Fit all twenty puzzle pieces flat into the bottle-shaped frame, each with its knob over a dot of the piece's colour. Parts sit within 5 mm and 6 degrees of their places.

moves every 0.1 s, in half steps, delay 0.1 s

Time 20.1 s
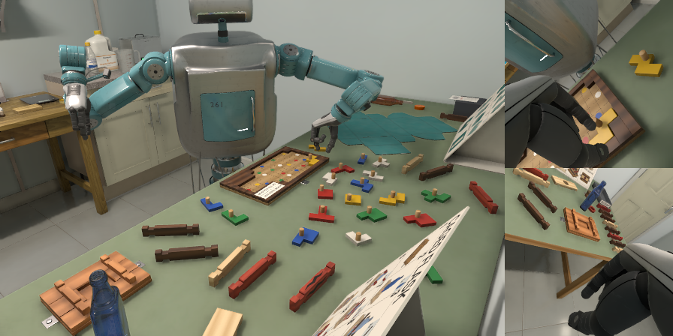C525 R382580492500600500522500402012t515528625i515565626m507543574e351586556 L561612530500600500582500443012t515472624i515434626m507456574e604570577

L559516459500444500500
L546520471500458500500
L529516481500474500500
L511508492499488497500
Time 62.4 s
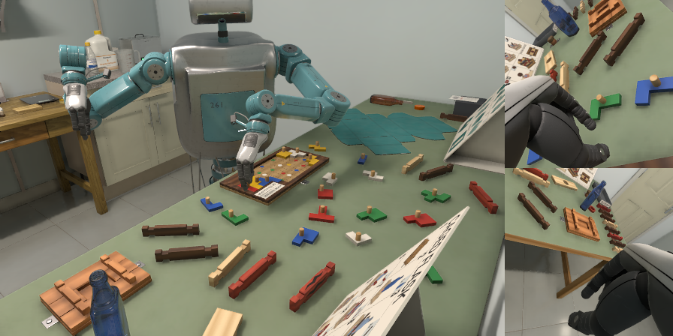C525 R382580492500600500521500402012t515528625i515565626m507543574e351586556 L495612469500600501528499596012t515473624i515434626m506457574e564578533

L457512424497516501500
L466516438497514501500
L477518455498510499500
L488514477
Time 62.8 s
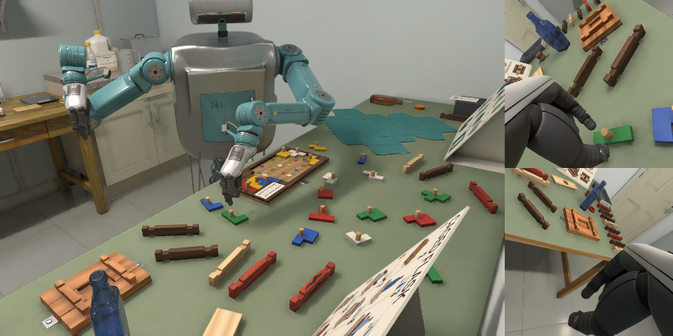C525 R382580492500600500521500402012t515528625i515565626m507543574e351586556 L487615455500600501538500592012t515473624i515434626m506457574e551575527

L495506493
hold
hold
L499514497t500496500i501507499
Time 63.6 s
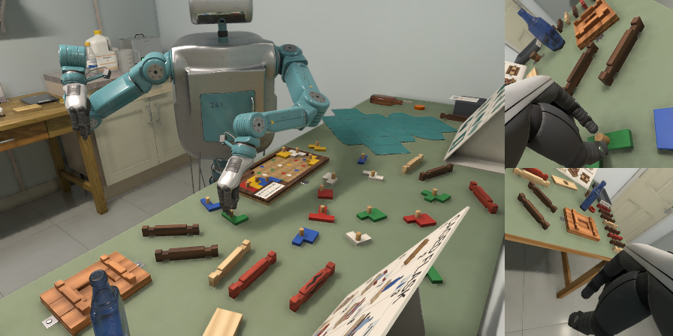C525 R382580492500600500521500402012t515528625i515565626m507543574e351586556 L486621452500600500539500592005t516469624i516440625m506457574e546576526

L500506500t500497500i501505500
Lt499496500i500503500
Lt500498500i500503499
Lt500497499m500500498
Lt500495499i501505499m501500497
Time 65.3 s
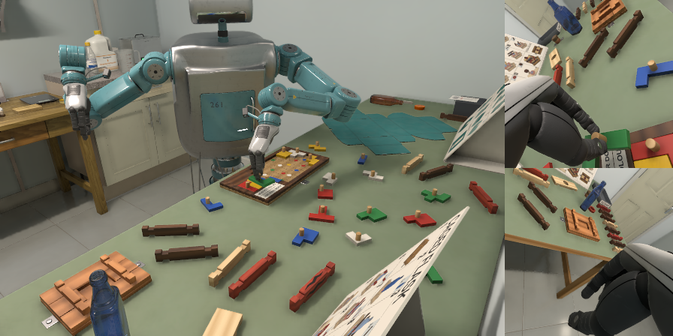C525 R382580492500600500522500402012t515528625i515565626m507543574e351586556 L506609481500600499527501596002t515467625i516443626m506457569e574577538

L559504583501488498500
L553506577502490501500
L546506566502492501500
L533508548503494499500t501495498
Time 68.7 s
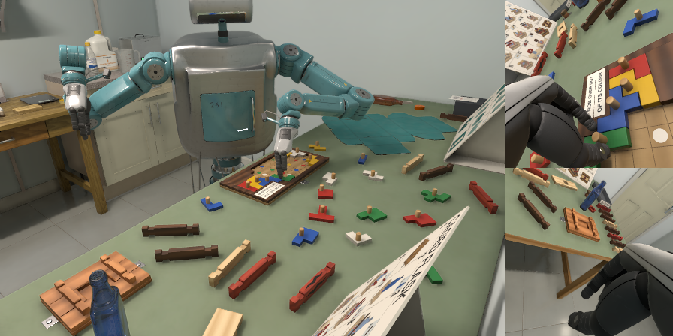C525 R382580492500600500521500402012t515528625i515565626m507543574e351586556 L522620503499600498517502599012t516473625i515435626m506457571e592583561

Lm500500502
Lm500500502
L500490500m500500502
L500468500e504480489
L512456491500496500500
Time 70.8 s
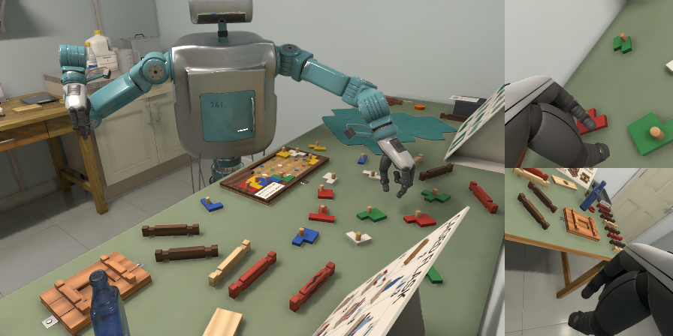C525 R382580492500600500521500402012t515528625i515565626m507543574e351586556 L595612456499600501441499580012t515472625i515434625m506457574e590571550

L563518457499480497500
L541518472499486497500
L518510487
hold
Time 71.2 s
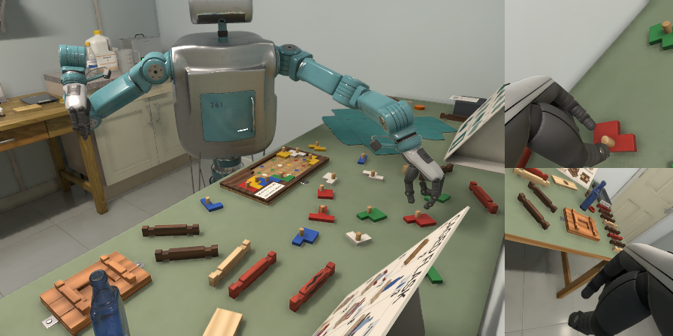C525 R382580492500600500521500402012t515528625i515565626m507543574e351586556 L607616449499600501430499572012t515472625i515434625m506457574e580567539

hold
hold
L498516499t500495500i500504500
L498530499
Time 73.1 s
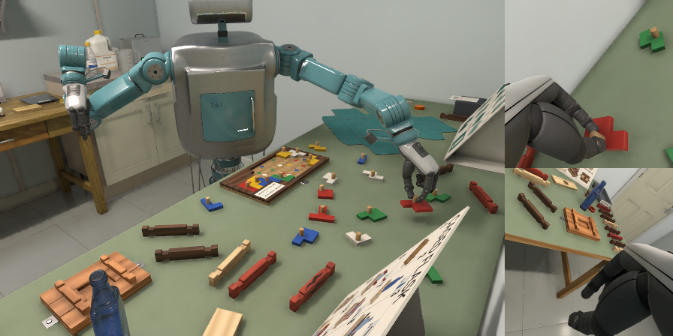C525 R382580492500600500522500402012t515528625i515565626m507543574e351586556 L602611455501600500444501583000t515464624i516441626m506456569e591569551

L436490588502566501500
L434496587501566503500
L434498587501566503500
L434500587502568501500
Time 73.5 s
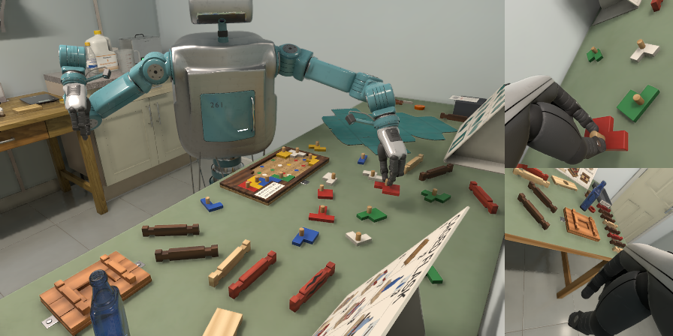C525 R382580492500600500522500402012t515528625i515565626m507543574e351586556 L590609470501600499481501598000t515464624i516441626m506456569e600569566

L436500588502568501500
L437500586501566503500
L435500585501566503500e517476553
L435500585502568501500
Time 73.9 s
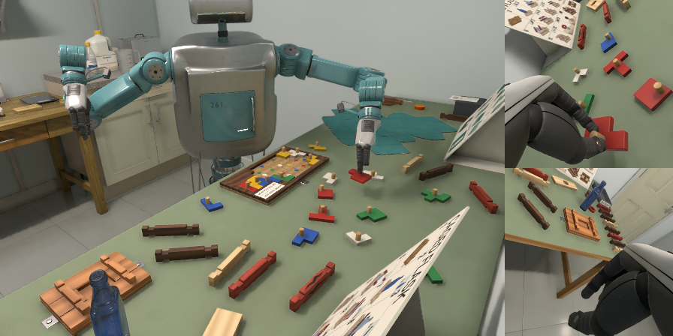C525 R382580492500600500522500402012t515528625i515565626m507543574e351586556 L576609489501600499529500596000t515464624i516441626m506456569e605567580

L435500585502568501500
L435502585502568501500
L435502585501566503500
L436500588501566503500t502495499m500500499
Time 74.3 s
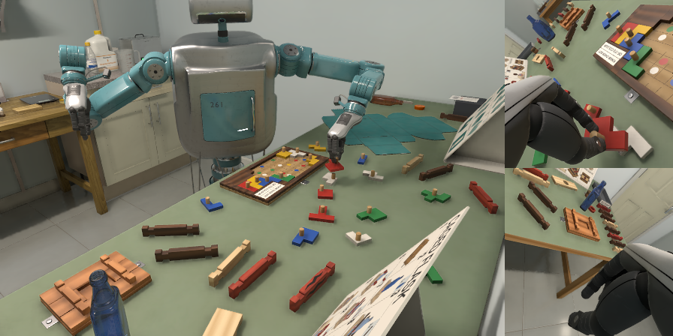C525 R382580492500600500522500402012t515528625i515565626m507543574e351586556 L563609507501600499571500571000t515464624i516441626m506456569e608563588

L436500588502566501500
L435502585502568501500
L436506583502566501500
L439508578502562501500
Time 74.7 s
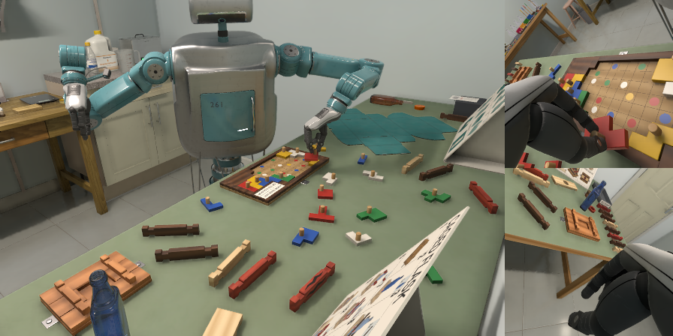C525 R382580492500600500521500402012t515528625i515565626m507543574e351586556 L549609525501600499595500530000t516464625i516441626m506456568e608562591

L451512564502550501500
L465514547502536501500
L481510526502520501500
hold
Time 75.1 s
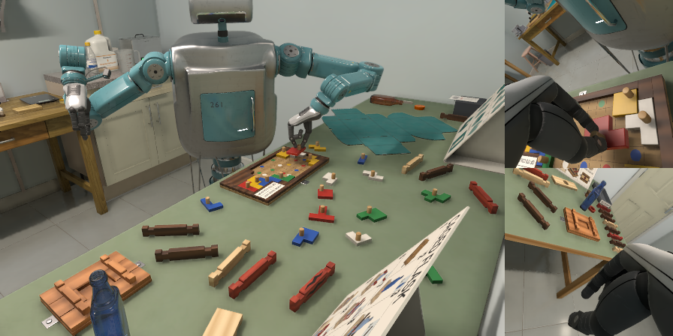C525 R382580492500600500521500402012t515528625i515565626m507543574e351586556 L539611539500600500600500493000t516464625i516441626m506456568e607565589

hold
hold
L500502500499502502500
L500506500497502505500
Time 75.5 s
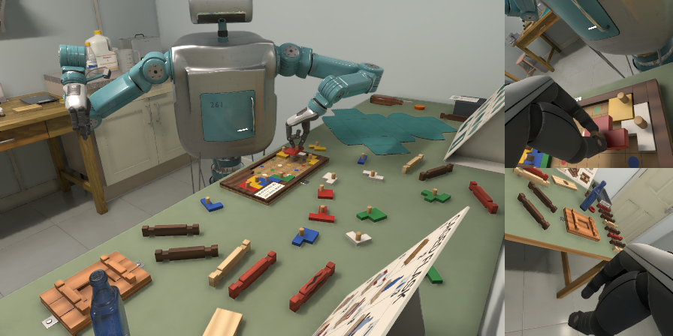C525 R382580492500600500522500402012t515528625i515565626m507543574e351586556 L538612540500600500600500490000t516464625i516441626m506456568e607566588

L502510501496502507500
L502512501494504506500
L499512502494504506500
L499512502495504509500
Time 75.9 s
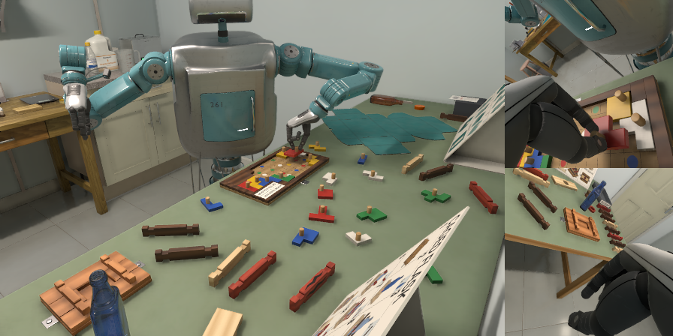C525 R382580492500600500522500402012t515528625i515565626m507543574e351586556 L538614540496600497599504487000t516464625i516441626m506456568e607566591

L501512503
L500512500t500495499
L500512500
L500512500
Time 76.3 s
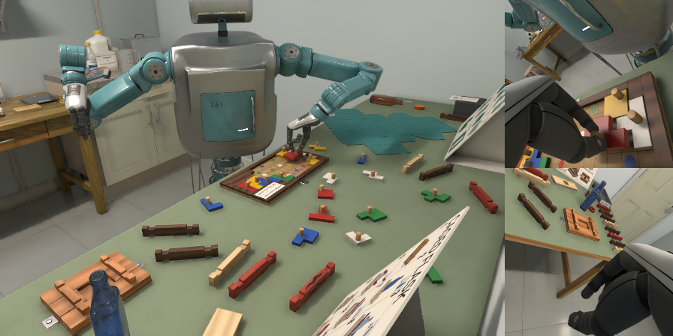C525 R382580492500600500521500402012t515528625i515565626m507543574e351586556 L538617540492600496599507486000t516464625i516441626m506456568e607566592

L500510500
L500510500
L499510502
L500508504
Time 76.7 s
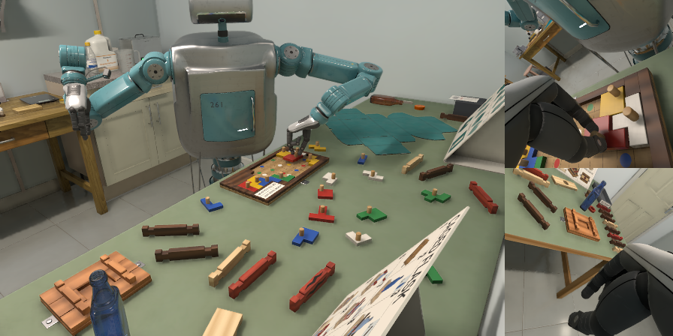C525 R382580492500600500521500402012t515528625i515565626m507543574e351586556 L538619541492600496599507486000t516464625i516441626m506456568e607566592

L501506503
hold
hold
hold
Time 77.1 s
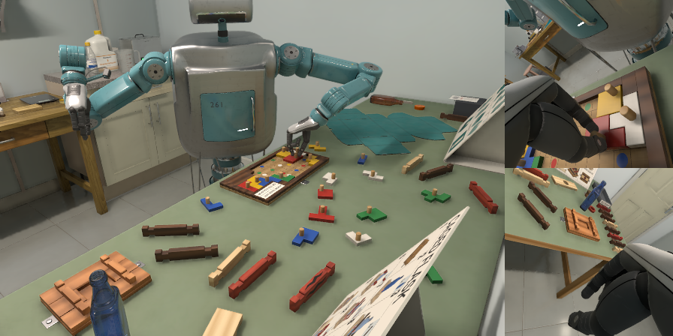C525 R382580492500600500521500402012t515528625i515565626m507543574e351586556 L538620541492600495599507486000t516464625i516441626m506456568e607567593

Lt500498499i500503499
Lt500501500i500501500
Li500499500
Lt500501500i500498500
Lt500502500i500497500
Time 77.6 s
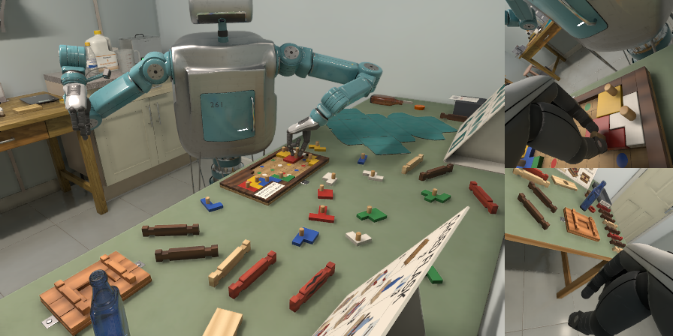C525 R382580492500600500521500402012t515528625i515565626m507543574e351586556 L538620541492600495599507486002t516465625i516440626m506456568e607567593

Lt500503500i499497500
Lt500507500i499494500m500500502
hold
Li500497499m500500502
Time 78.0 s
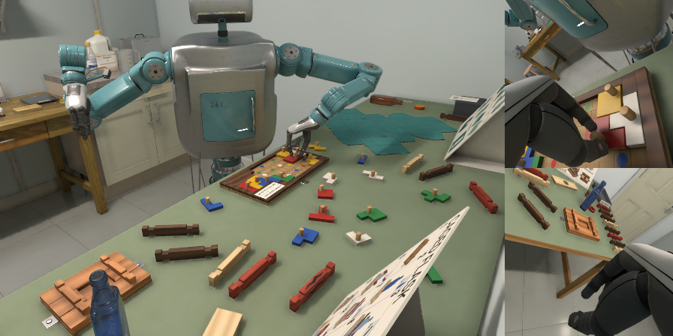C525 R382580492500600500521500402012t515528625i515565626m507543574e351586556 L538620541492600495599507486009t515470625i515436626m506456569e607567593

Lm500500502
Lm500500502
Lt500500499m500500502
L500488500m500500502
L500466500m500500502
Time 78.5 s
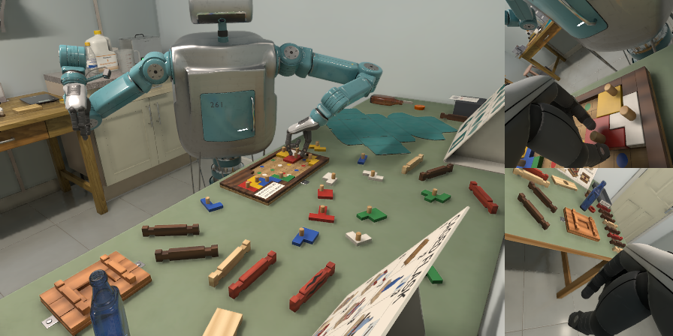C525 R382580492500600500521500402012t515528625i515565626m507543574e351586556 L538620541492600496599507486012t515472624i515434625m507456572e607567593

L514458492500490500500
L538468477501472498500
L561482463501454498500
L578492454501440498500
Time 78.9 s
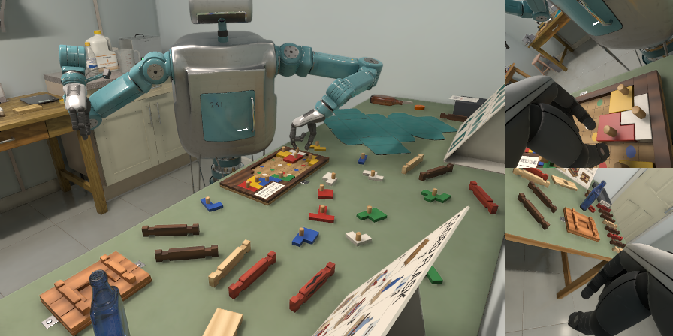C525 R382580492500600500522500402012t515528625i515565626m507543574e351586556 L545612536494600495600506505012t515472624i515434625m507456574e608560597

L585496449504434497500
L588498448504434497500
L588500448504434497500
L586500447504434497500
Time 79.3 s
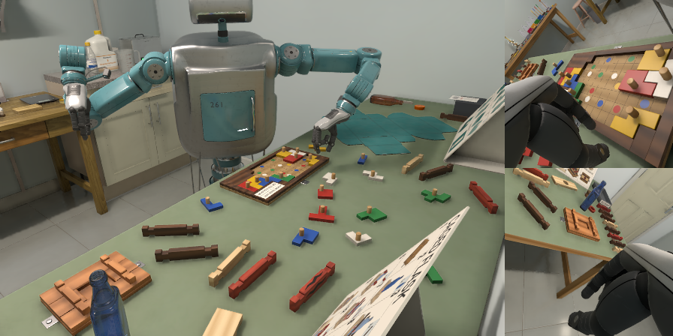C525 R382580492500600500522500402012t515528625i515565626m507543574e351586556 L561612527498600495589504546012t515472624i515434625m507456574e609554603

L586500447503434499500
L588502448503434499500
L588506448503434499500
L584510448503436499500
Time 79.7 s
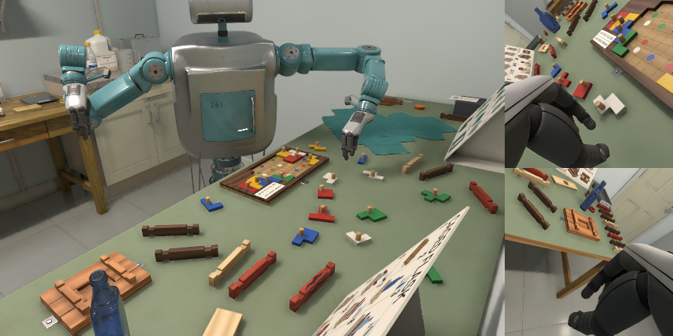C525 R382580492500600500522500402012t515528625i515565626m507543574e351586556 L580612516499600498557502582012t515472624i515434625m507456574e609552605

L573514456503444499500
L555518466503458499500
L535516478501474498500
L515510490500488500500
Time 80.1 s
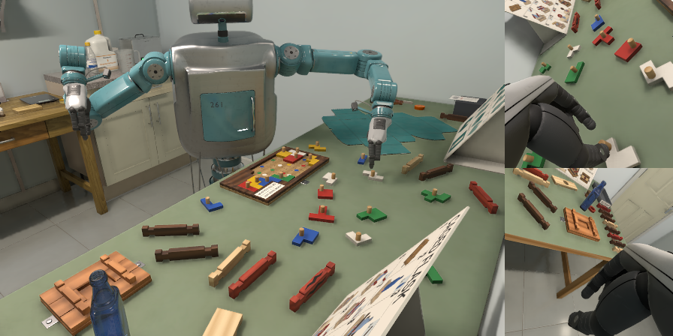C525 R382580492500600500521500402012t515528625i515565626m507543574e351586556 L594615508500600500524500597012t515472624i515434625m507456574e609556601

hold
hold
hold
L500514500t500496500i500504500
L500528500
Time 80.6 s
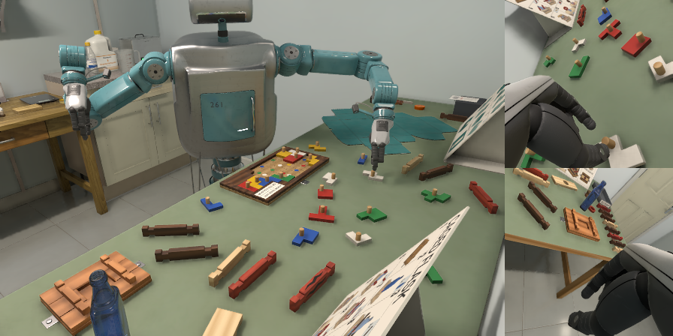C525 R382580492500600500522500402012t515528625i515565626m507543574e351586556 L595616507499600500521500598012t515472624i515434625m507456574e609557601

L497530501
L497524501t499497500i500504500
L500514500i500504500
Lt500497500
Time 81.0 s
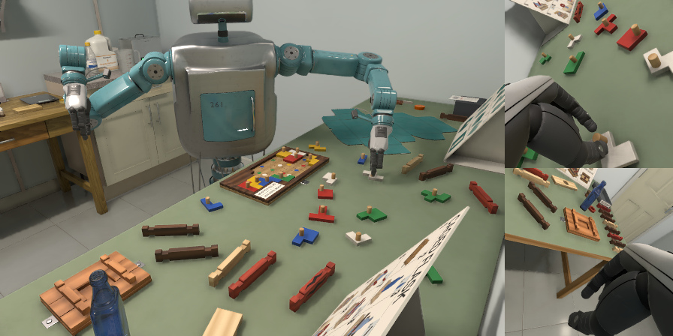C525 R382580492500600500522500402012t515528625i515565626m507543574e351586556 L595621507499600500521500598006t515468624i515438625m507456574e609558600

L500500500t500497500i500504500
Lt500497500i500504500
Lt500501500i500501500
Lt501497499i501503499m500500499
L500496500m500500497
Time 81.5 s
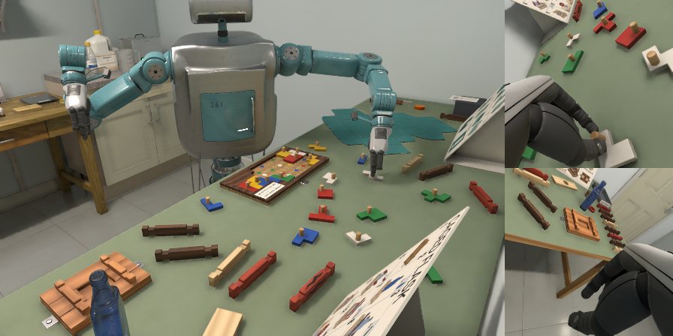C525 R382580492500600500521500402012t515528625i515565626m507543574e351586556 L595622507499600500521500598003t515467624i516442626m507456574e609559600

L500472500t501495499i501504499
L496446500500504500500t500496499i500503499m500500497
L471444502501522498500m500500497
L444458506500544500500
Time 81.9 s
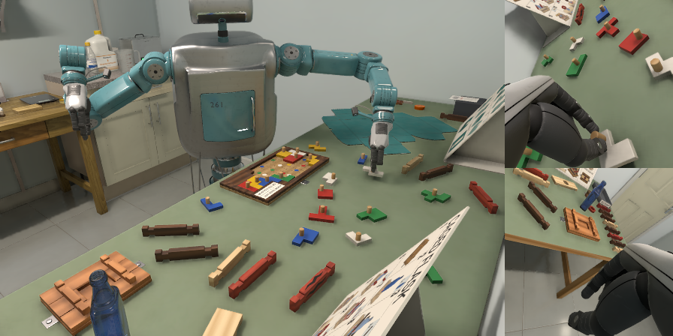C525 R382580492500600500521500402012t515528625i515565626m507543574e351586556 L594617507500600500522500598001t515466624i516442625m507456571e609557601

L419474506500562500500e500508475
L405482507500574500500
L399488508500580500500
L398494510501580503500
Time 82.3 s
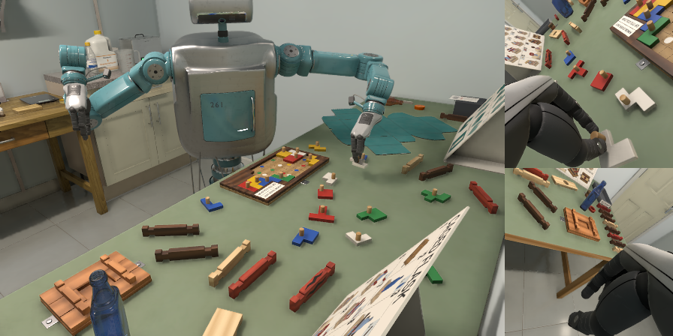C525 R382580492500600500521500402012t515528625i515565626m507543574e351586556 L579610508501600500559500580001t515466624i516442625m507456569e609558596

L398498507502580501500
L398500507500580500500
L398502507500580500500
L399502508502580501500e463532406
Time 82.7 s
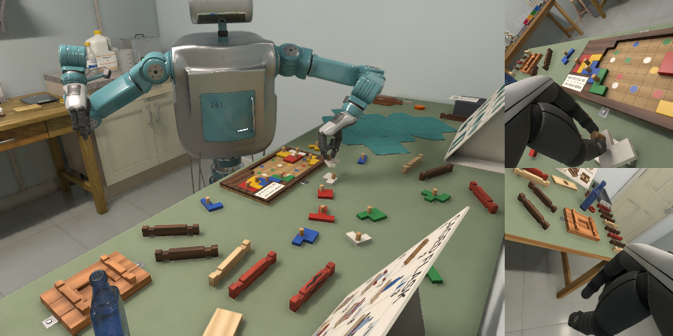C525 R382580492500600500521500402012t515528625i515565626m507543574e351586556 L555609510500600500596500526001t515466624i516442625m507456569e604570576

L402504508502578501500
L407506508500572500500
L423512508500558500500
L445514504502542501500
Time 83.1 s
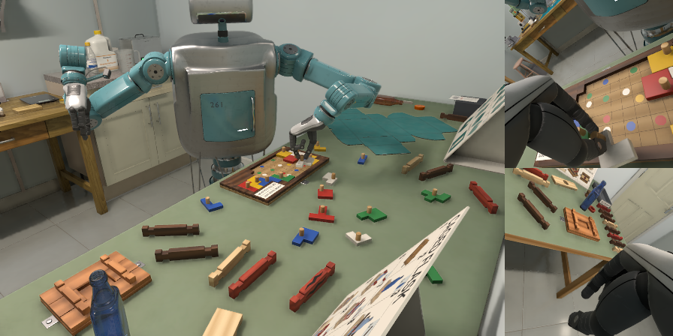C525 R382580492500600500521500402012t515528625i515565626m507543574e351586556 L534610512500600500596500472001t515466624i516442625m507456569e593575558

L471510502502524501500
hold
hold
hold
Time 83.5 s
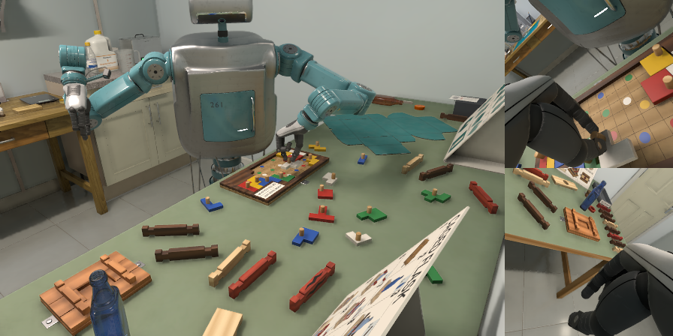C525 R382580492500600500522500402012t515528625i515565626m507543574e351586556 L529612513500600501590500457001t515466624i516442625m507456569e590576554

hold
L500502500
L498506499
L498510499
L498512499
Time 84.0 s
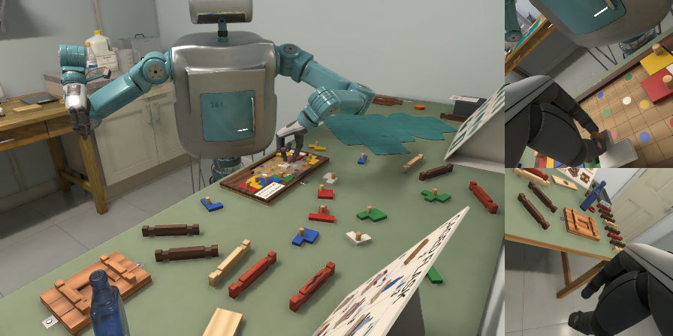C525 R382580492500600500521500402012t515528625i515565626m507543574e351586556 L529612513500600501591500458001t515466624i516442625m507456569e590577554

L500512500
L500510500
L500510500501502498500
L500512500
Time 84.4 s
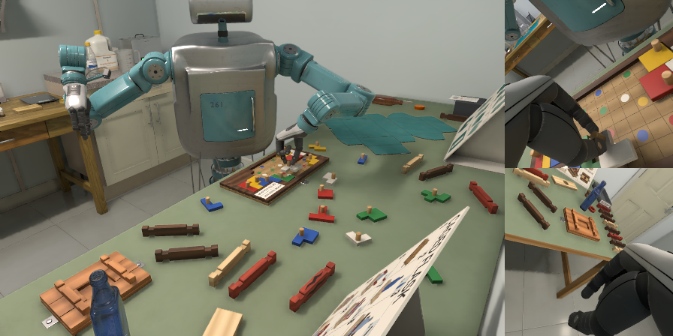C525 R382580492500600500522500402012t515528625i515565626m507543574e351586556 L529615513500600501591500458001t515466624i516442625m507456569e590578554

L500512500
L500512500
L500512500
L498512499
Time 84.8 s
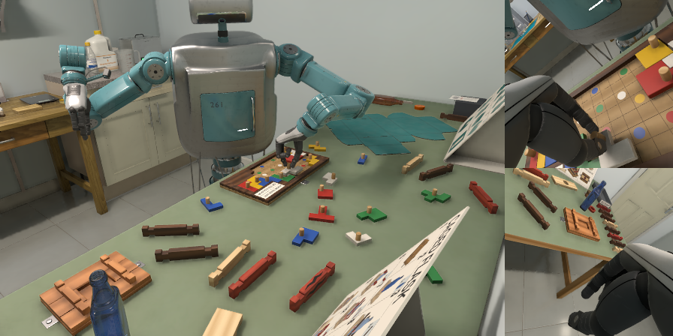C525 R382580492500600500522500402012t515528625i515565626m507543574e351586556 L529617513501600501590500457001t515466624i516442625m507456569e589579554

L499510497
L500510496
hold
L500504500
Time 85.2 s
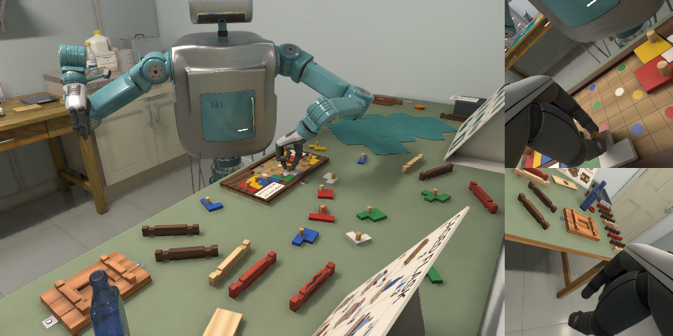C525 R382580492500600500521500402012t515528625i515565626m507543574e351586556 L529620512501600501590500457001t515466624i516442625m507456569e589580554

hold
hold
hold
Lt500498500i500502500
Lt500499500i500501500
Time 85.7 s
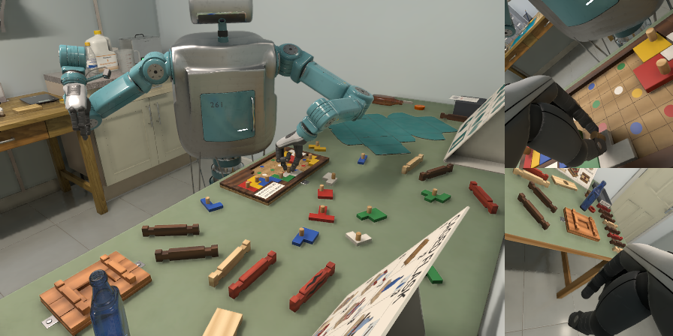C525 R382580492500600500521500402012t515528625i515565626m507543574e351586556 L529620512501600501590500457001t515466624i516442625m507456569e589580555

Lt500501500i500499500
Lt500502500i500498500
Lt500503500i500497500
Lt500503500i499497500
Lt500504500i499494500m500500502
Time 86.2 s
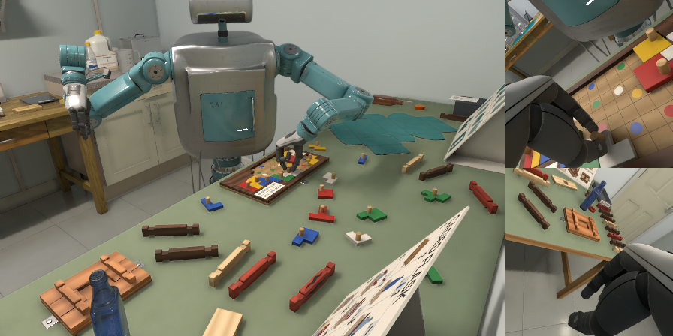C525 R382580492500600500521500402012t515528625i515565626m507543574e351586556 L529620512501600501590500457005t515468624i516440626m507456569e589580554

Lm500501503
Lm500501503
Lm500500502
Lm500500502
Lt500501500m499500502
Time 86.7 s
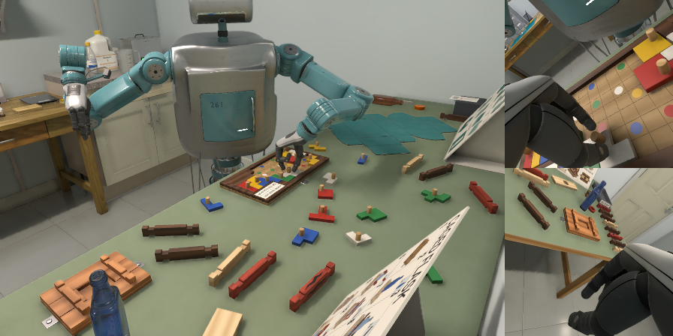C525 R382580492500600500521500402012t515528625i515565626m507543574e351586556 L529620512501600501590500457011t515471624i515434626m507457572e589580554

L500488500
L500466500
L517456494500488500500m500499501
L545468484500468500500
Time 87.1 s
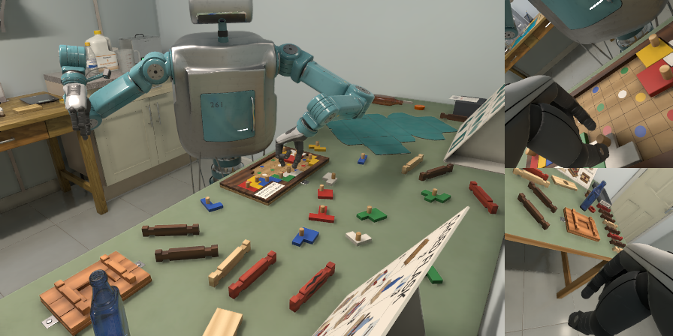C525 R382580492500600500521500402012t515528625i515565626m507543574e351586556 L529616512501600501591500458012t515472624i515434626m506457574e589579554

L576482474500448500500
L594492467500436500500e547474560
L603496463498432499500
L605498462498430499500
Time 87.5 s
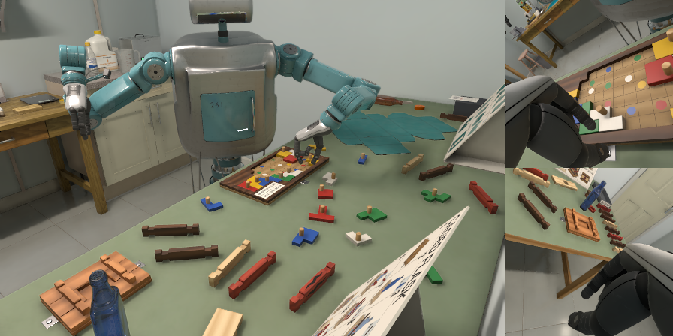C525 R382581492500600500522500402012t515528625i515565626m507543574e351586556 L548612505500600501600500502012t515472624i515434626m506456574e599573566

L604500464500428500500
L604500464500428500500
L604500464498430499500
L604500464498430499500
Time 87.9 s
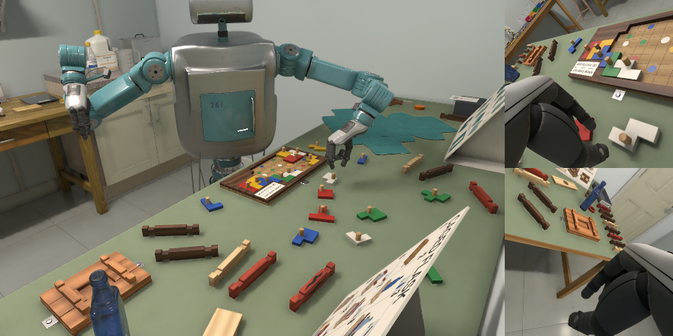C525 R382580492500600500522500402012t515528625i515565626m507543574e351586556 L568612498499600501589500546012t515472624i515434626m506456574e603570574

L603500463498430499500
L603500463498430499500
L603500463498430499500
L604500464499428497500
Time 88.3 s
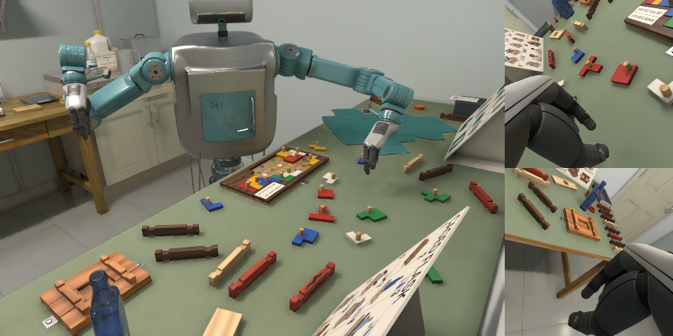C525 R382580492500600500522500402012t515528625i515565626m507543574e351586556 L590612490499600500554500584012t515472624i515434626m506456574e605568580

L603500463499428497500e501488489
L601502462499430497500
L601504462498430499500
L600510464500432500500
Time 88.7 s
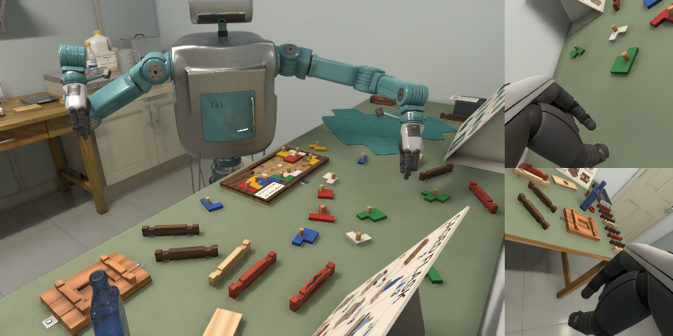C525 R382580492500600500521500402012t515528625i515565626m507543574e351586556 L612612483500600500504500600012t515472624i515434626m506456574e605566578

L586516468501440498500
L565520474501454498500
L539516483499472497500
L516510493499488497500
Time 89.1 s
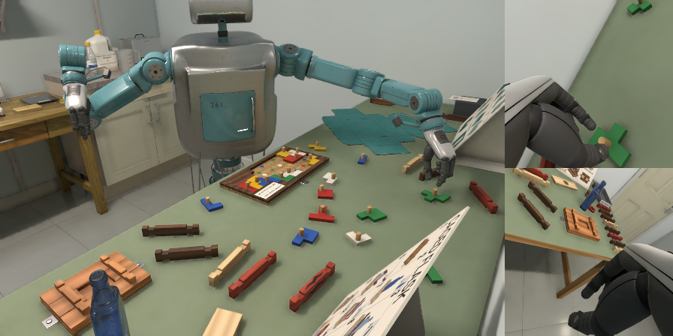C525 R382580492500600500521500402012t515528625i515565626m507543574e351586556 L629615477499600500466500594012t515472624i515434626m506456574e602567570

hold
hold
hold
L498514499t500495500i500506500
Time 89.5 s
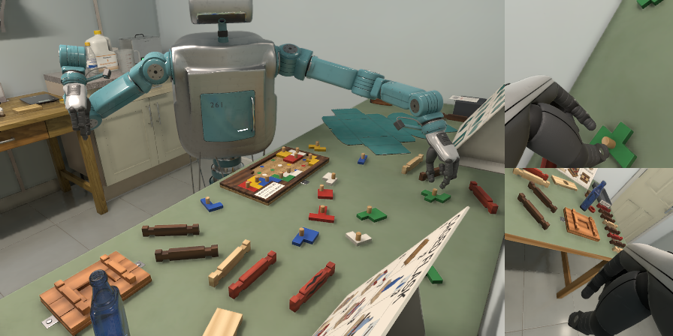C525 R382580492500600500521500402012t515528625i515565626m507543574e351586556 L630616476500600500463500593012t515472624i515434626m506456574e601568568

L498528499
L498532499i501507500
L501524498t500496500i501507500
L500514500t500496500i501507500
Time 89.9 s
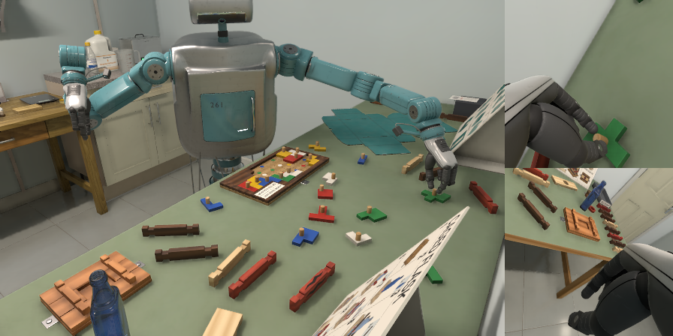C525 R382580492500600500522500402012t515528625i515565626m507543574e351586556 L629621476500600500463500593004t515467624i516440626m506456574e601569568

Lt500496500
Lt501498499i501505498m500500499
Lt501497499i501506498m500500497
Li501505498
Lm500500497
